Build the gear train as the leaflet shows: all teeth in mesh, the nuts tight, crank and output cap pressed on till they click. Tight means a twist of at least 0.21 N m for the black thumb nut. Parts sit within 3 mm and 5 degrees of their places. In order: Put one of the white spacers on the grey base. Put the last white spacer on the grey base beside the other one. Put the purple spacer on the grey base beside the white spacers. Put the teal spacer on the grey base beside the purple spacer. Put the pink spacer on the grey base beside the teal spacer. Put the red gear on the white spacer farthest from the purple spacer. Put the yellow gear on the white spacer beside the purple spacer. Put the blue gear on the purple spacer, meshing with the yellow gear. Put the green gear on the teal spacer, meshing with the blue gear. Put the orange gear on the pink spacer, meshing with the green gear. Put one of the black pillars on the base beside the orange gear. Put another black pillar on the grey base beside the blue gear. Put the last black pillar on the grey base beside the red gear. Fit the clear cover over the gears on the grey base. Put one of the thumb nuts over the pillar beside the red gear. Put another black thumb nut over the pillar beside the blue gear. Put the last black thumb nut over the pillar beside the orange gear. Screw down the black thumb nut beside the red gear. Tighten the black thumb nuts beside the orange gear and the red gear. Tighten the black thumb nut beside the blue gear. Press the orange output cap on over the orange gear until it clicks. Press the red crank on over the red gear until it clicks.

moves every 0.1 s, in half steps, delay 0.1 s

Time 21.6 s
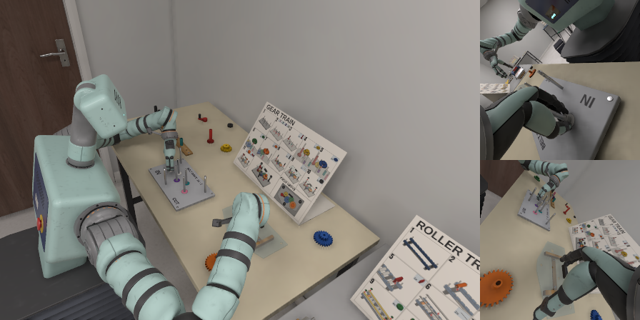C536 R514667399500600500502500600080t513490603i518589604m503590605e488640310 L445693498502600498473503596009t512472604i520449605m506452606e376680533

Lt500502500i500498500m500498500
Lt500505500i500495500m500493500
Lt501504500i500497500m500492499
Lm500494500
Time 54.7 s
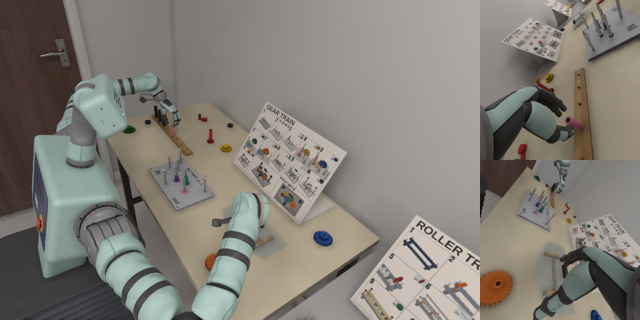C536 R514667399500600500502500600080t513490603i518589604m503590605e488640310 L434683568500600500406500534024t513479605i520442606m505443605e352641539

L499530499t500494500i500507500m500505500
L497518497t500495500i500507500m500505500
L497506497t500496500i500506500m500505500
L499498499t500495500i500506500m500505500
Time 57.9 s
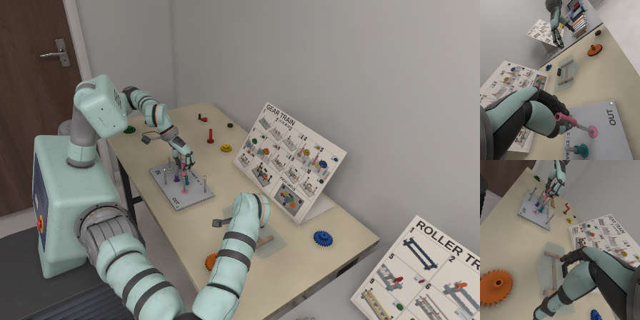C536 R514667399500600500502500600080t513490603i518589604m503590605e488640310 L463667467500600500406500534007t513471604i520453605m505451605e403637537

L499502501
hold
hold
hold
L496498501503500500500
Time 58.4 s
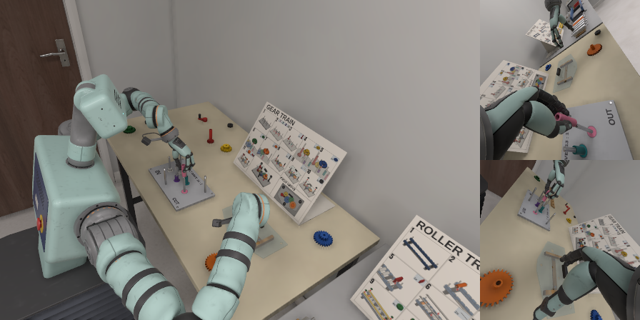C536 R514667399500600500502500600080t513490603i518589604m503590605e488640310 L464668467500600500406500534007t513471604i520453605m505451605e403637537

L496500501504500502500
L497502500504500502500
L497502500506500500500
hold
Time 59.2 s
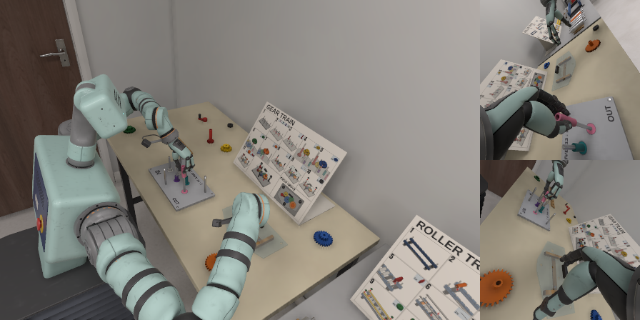C536 R514667399500600500502500600080t513490603i518589604m503590605e488640310 L463670467499600504406497534007t513471604i520453605m505451605e404637536

L497510500
L497516500
L497524500
L497536500t500489496i498504499
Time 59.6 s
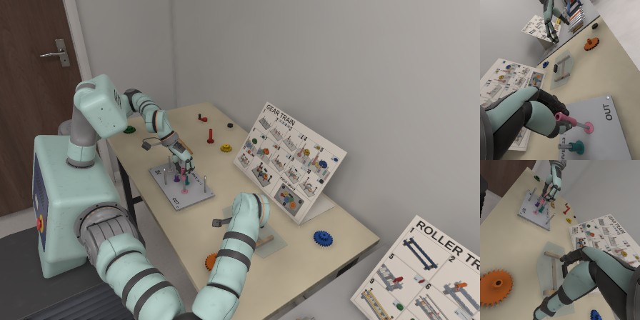C536 R514667399500600500502500600080t513490603i518589604m503590605e488640310 L463673467499600504406497534007t513471604i520453605m505451605e404639537

L497546500
L499546501e497548500
L496542501t500492497m500504498
L497530500t500497499i500502499m500502499
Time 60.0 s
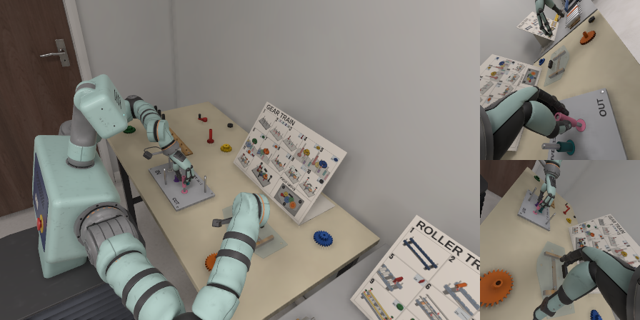C536 R514667399500600500502500600080t513490603i518589604m503590605e488640310 L463684467499600504406497534007t513471604i519452605m504450605e403649537

L497516500t500501500i501500500m500499500
L497506500t500501500i500499500m500499500
L497500500t500502500i500498500m500498500
Lt500502500i500497500m500498500
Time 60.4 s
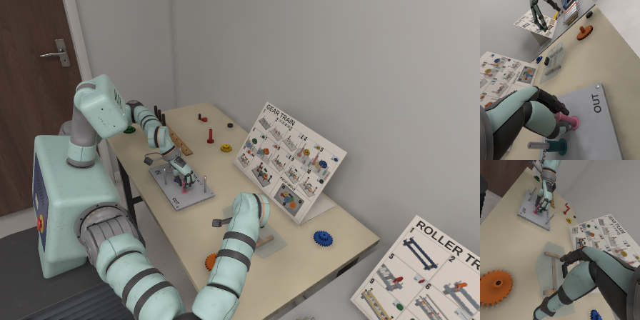C536 R514667399500600500502500600080t513490603i518589604m503590605e488640310 L463688467499600504406497534010t512472604i520451605m504449605e403651536

Lt501505500i500493500m500495500
Lt501504500
Lm501497500
L497494500
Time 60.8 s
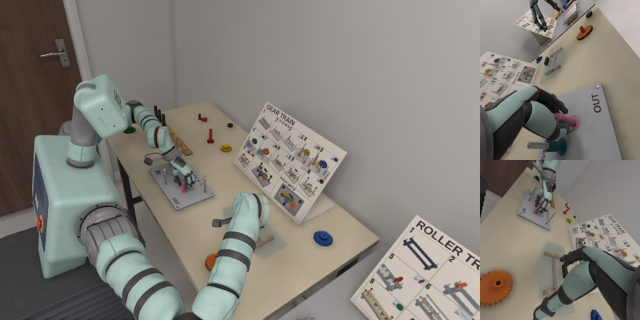C536 R514667399500600500502500600080t513490603i518589604m503590605e488640310 L463688467499600504406497534020t513477604i520445605m504444605e403652536

L497482500
L499464501
L497440503
L499422511500498500500t500503500i500497500m500497500
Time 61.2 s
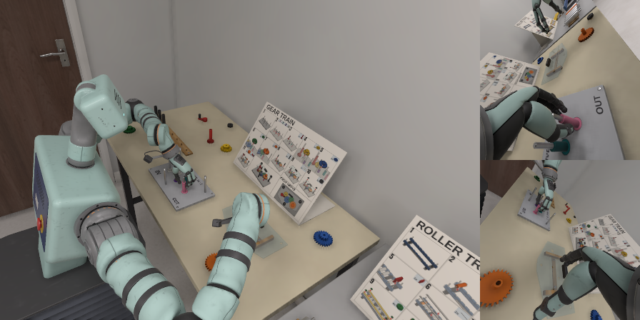C536 R514667399500600500502500600080t513490603i518589604m503590605e488640310 L463682467499600504406497534021t513477604i520444605m505444605e403645537

L507434542500496500500t500504500m500496500
L514456573499492501500i500497500m500497500
L516478593497490500500
L517492600499490499500
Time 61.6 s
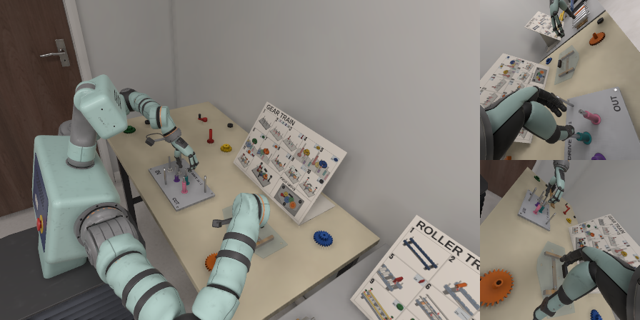C536 R514667399500600500502500600080t513490603i518589604m503590605e488640310 L466670479498600503405497530027t513480604i520441605m505441605e394639540

L518498602499490499500
L519498600500490500500
L519498600501490499500
L519498600501490499500
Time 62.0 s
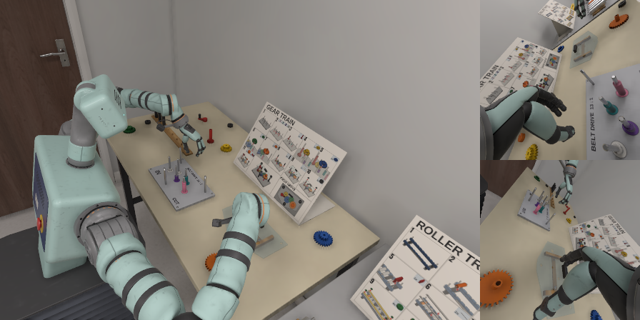C536 R514667399500600500502500600080t513490603i518589604m503590605e488640310 L469670499498600502403498524028t513481604i520440605m505441605e386640542

L518498602500490500500
L517498600499490499500
L518498599500490497500
L519498600501488499500
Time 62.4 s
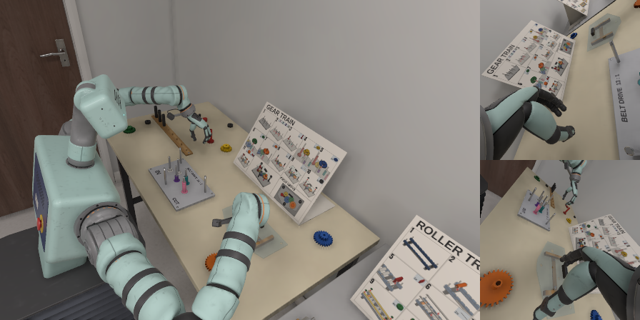C536 R514667399500600500502500600080t513490603i518589604m503590605e488640310 L474670525499600500401499516028t513481604i520440605m505441605e381642542

L519496600501488499500
L520496598501490499500
L518496596500490500500
L519500590500490500500
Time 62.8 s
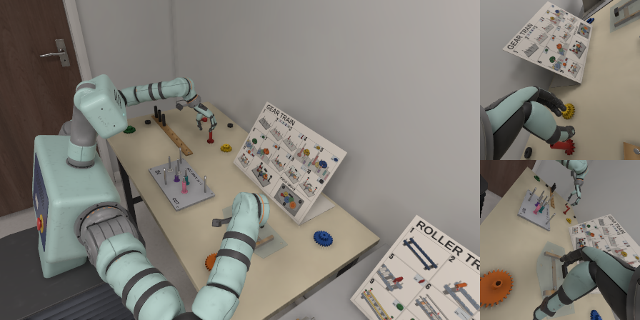C536 R514667399500600500502500600080t513490603i518589604m503590605e488640310 L478670545499600500400499509028t513481604i520440605m505441605e384643542

L513512566501494499500
L508520539503496497500
L503518516
L500510503
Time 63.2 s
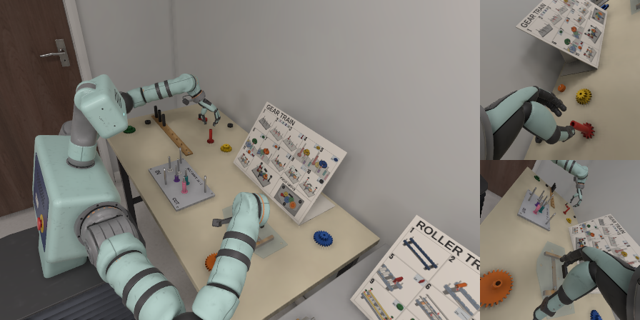C536 R514667399500600500502500600080t513490603i518589604m503590605e488640310 L481674560500600499400500504028t513481604i520440605m505441605e390646541

L499504499
L499502499
hold
hold
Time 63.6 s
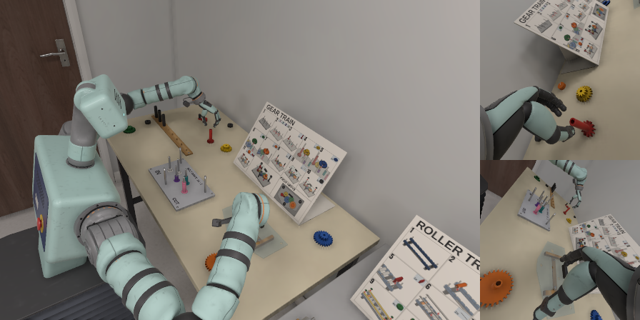C536 R514667399500600500502500600080t513490603i518589604m503590605e488640310 L481675561500600500400500504028t513481604i520440605m505441605e390646541

hold
L497506497
L497518497
L497534497
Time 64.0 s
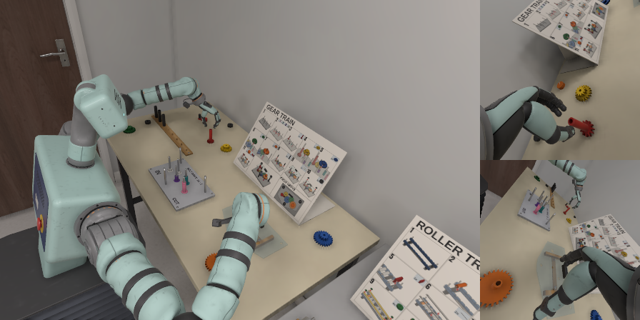C536 R514667399500600500502500600080t513490603i518589604m503590605e488640310 L481677560500600500400500503028t513481604i520440605m505441605e390647541

L499546499t500498500i500503500m500503500
L499546499t500496500i500505500m500505500
L497538497i500505500
L496524498t500496501i500505500m500505500
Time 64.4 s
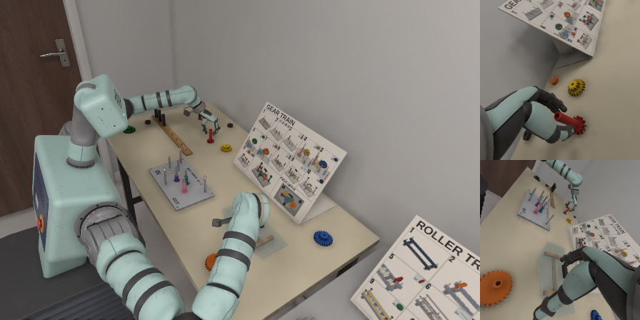C536 R514667399500600500502500600080t513490603i518589604m503590605e488640310 L481688560500600500400500504021t513478604i520444605m505445605e389652541

L497514500i500506500m500505500
L499506499t500497500i500506500m500505500
Lt500495500i500506500m500505500
Lt500494500i500506500m500505500
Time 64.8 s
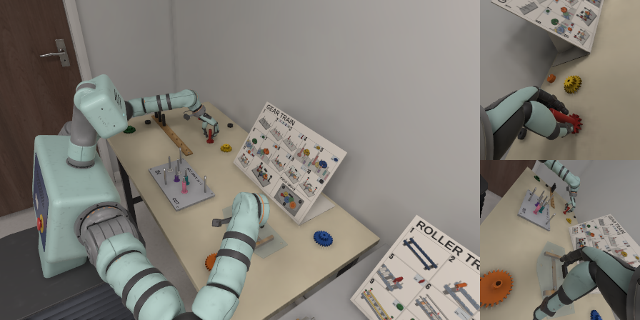C536 R514667399500600500502500600080t513490603i518589604m503590605e488640310 L481690560500600500400500504012t513475605i520451606m505450605e389654540

Li500506500m500505500
L497494500t500497499i499502499m500501499
L497484500t500492497i499503498m500503498
L497466500t501487495i498505497m499505497
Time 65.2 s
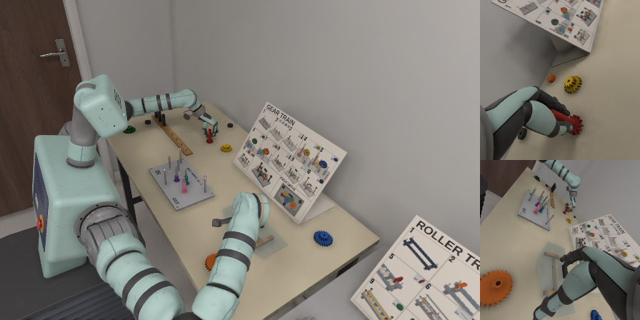C536 R514667399500600500502500600080t513490603i518589604m503590605e488640310 L481689560500600500400500504009t513474605i520453606m506452605e389653540

L499440499
L496420493t501487496i499507498m499507497
L487416479500502500500m500507497
L478426466501506501500t501489497
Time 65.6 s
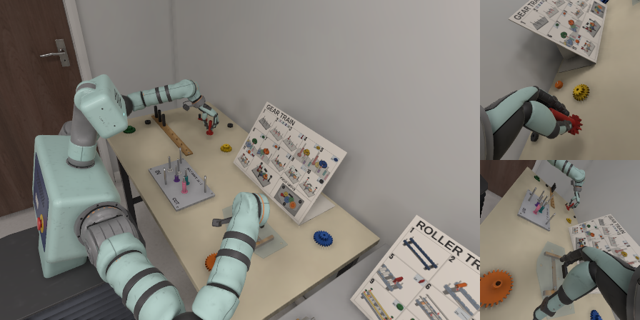C536 R514667399500600500502500600080t513490603i518589604m503590605e488640310 L480674558500600500400500504007t513472604i520453606m505452605e388646541

L475450463500518500500
L477474465499530501500
L473490457499536501500
L468494448499536501500
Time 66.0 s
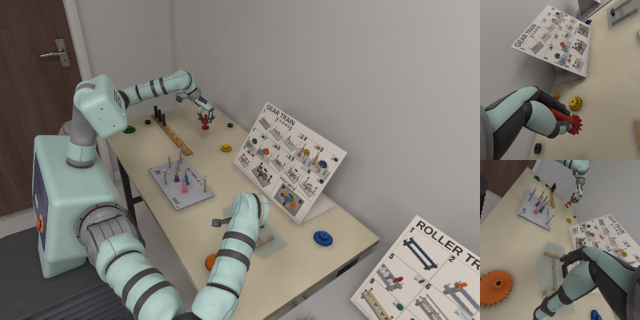C536 R514667399500600500502500600080t513490603i518589604m503590605e488640310 L476667551500600501402500520007t513472605i521454605m505452605e386643542

L462492442499536501500
L461492441497536500500
L463494440497536500500
L463496440499536501500
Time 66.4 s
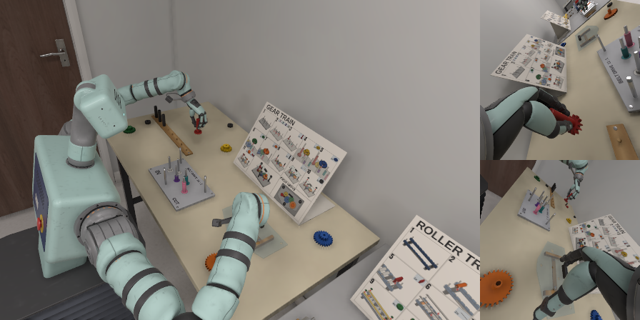C536 R514667399500600500502500600080t513490603i518589604m503590605e488640310 L467666537500600501413500549007t513472605i521454605m505452605e379644542

L463496440499536501500
L461496438499536501500
L461494438499536501500
L463494440499536501500
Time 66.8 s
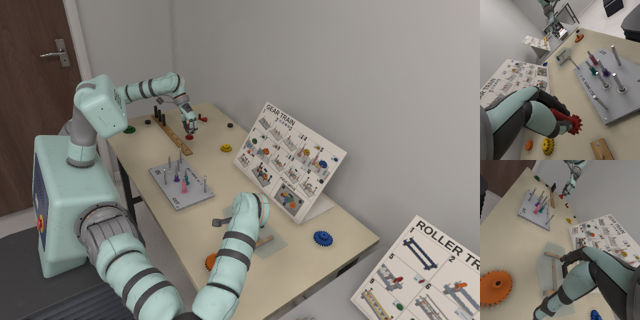C536 R514667399500600500502500600080t513490603i518589604m503590605e488640310 L460665525500600501427499568007t513472605i521454605m505452605e376643542

L463494440497534500500
L463494440497534500500
L463494440499536501500t500487496
L463494440499536501500
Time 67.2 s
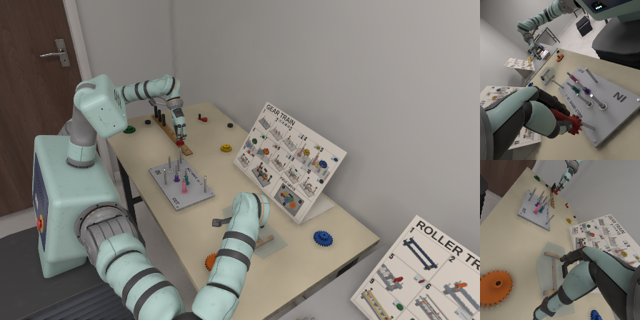C536 R514667399500600500502500600080t513490603i518589604m503590605e488640310 L452664510500600501450499586007t513472605i521454605m505452605e374643542

L467496444499536501500
L470498451499532501500
L477506465499522501500
L484512476499512501500
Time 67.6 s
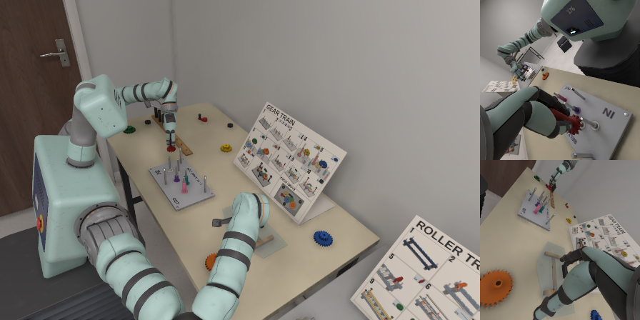C536 R514667399500600500502500600080t513490603i518589604m503590605e488640310 L446664500500600501469499595007t513472604i521454606m505452605e376643542

L491512487
L496510496
L497506500
L497502500
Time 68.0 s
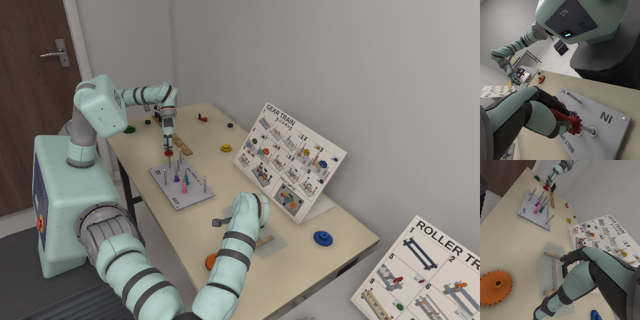C536 R514667399500600500502500600080t513490603i518589604m503590605e488640310 L445667498500600501472499596007t513472604i521454606m505452605e376645542

hold
hold
L499498501497500500500
L499500501494500500500
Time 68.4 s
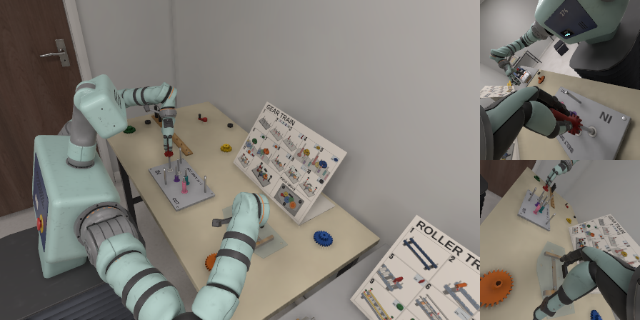C536 R514667399500600500502500600080t513490603i518589604m503590605e488640310 L445668498499600500472500596007t513472604i521454606m505452605e375646542

L499500501494500500500
L497500500494500500500
L497500500
hold
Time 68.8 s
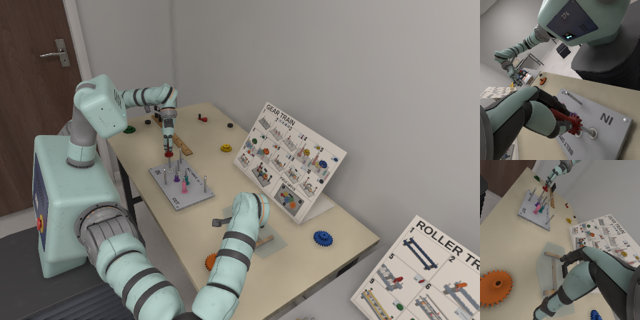C536 R514667399500600500502500600080t513490603i518589604m503590605e488640310 L445668498500600496472504596007t513472604i521454606m505452605e375647542

hold
L497498500499500499500
hold
L497504500
L499508499
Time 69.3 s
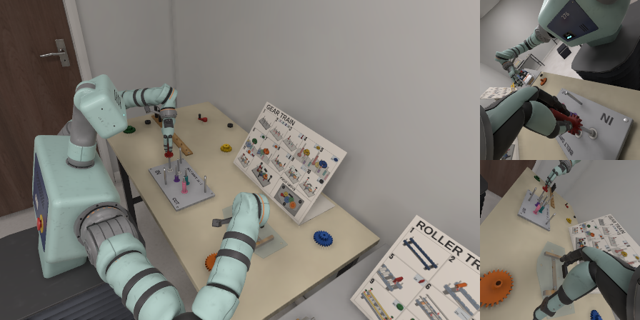C536 R514667399500600500502500600080t513490603i518589604m503590605e488640310 L445669498500600495472505596007t513472604i521454606m505452605e374647542

L499510499
L497510500
hold
hold
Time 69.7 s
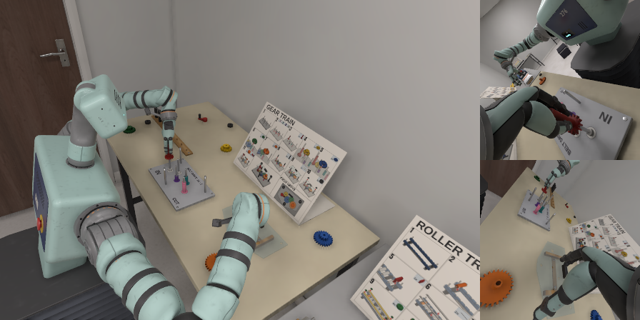C536 R514667399500600500502500600080t513490603i518589604m503590605e488640310 L445671498500600495472505596007t513472604i521454606m505452605e374648542

L499498499
hold
L497500500
L497512500
L499528499
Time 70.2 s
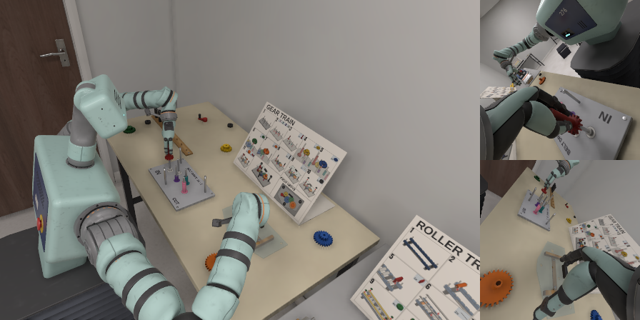C536 R514667399500600500502500600080t513490603i518589604m503590605e488640310 L445672498500600495472505596007t513472604i521454606m505452605e374649542

L497542497
L497550500t501491497i498505498m500505498
L497538500t500497499i499502499m500502499
L497522500t500501500i500499500m500499500
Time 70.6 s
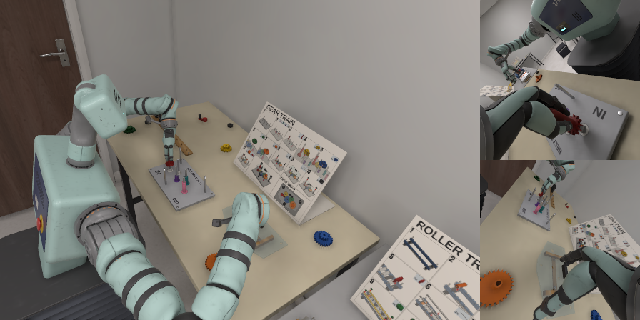C536 R514667399500600500502500600080t513490603i518589604m503590605e488640310 L445681498500600495472505596007t513472604i521454606m505452605e373654542

L497508500t500501500i500499500
Lt500502500i500498500m500498500
Lt500502500i500498500m500498500
L499498499t500505500i500493500m500494500
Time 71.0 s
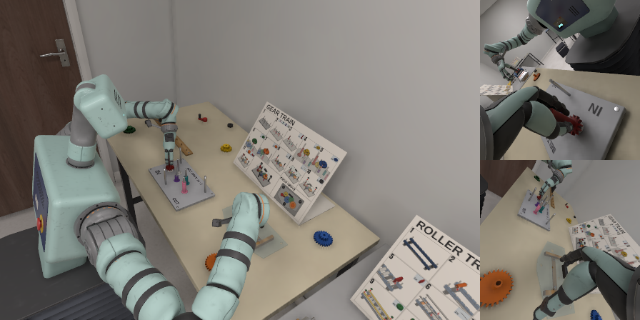C536 R514667399500600500502500600080t513490603i518589604m503590605e488640310 L445684498500600495472505596011t513475605i520452606m505450606e372656541

Li500492500m500494500
Lt500502500
hold
Lt500499500
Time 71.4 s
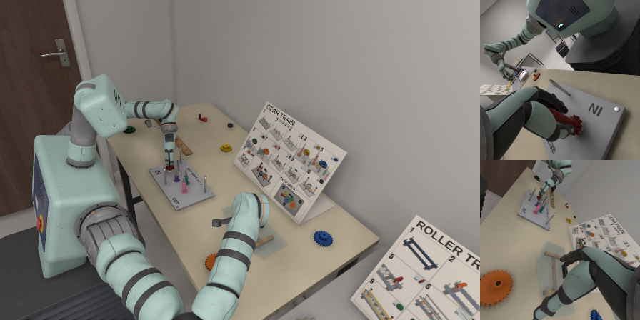C536 R514667399500600500502500600080t513490603i518589604m503590605e488640310 L445684498500600495472505596022t513478605i521445606m505444606e372656541

hold
Ri501500500m501500500
Ri502500500
Rm502500500
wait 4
R513500502500502500500t500502501i500494501m500497500
R529504506500504500500t500508501i500489501m500492500 L497494500
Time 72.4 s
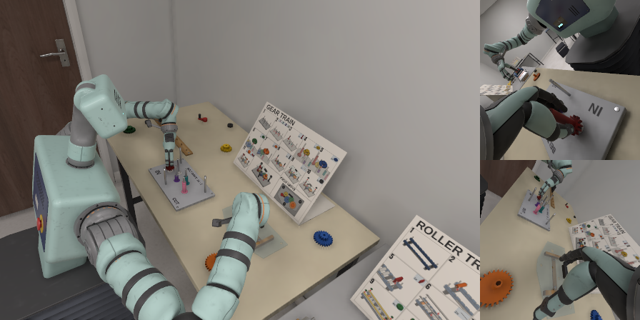C536 R514668399500600500502500600080t513490603i520589604m505590605e489639311 L445684498500600495472505596022t513478605i521443606m505444606e372656541

R550508514501508499500t500512501i500486501m500488500 L499482501
R573510519501514499500t500512501i500488500m500488500e531484532 L499466501
R587512519501516499500i500490500m500488500e546530542 L501442501e507490502
R593516524500516497500t500506499i500496500m500495500 L507426505500498500500t500502500i499498500m500498500e517464504
